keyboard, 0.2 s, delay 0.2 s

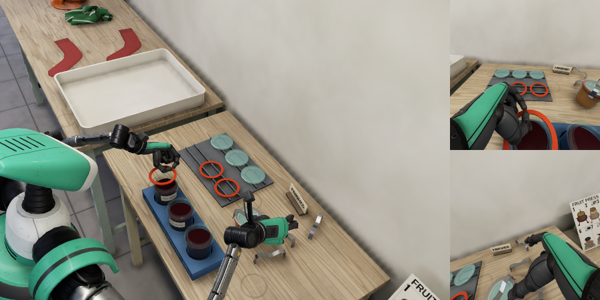R 190 992 788, 2 65 76, 100 0 -3, 96, tips 15 -12 123, 24 105 124, 7 107 125, -10 40 66, -21 39 60. L -126 1045 1028, 48 79 -38, -63 0 -78, 0, tips 17 -35 106, 19 -54 108, 6 -44 67, -10 -41 60, -22 -40 54. Base. Camera 1186, 3 68 74, 100 -5 0

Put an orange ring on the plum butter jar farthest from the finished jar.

L> d3 f11 s1 i3
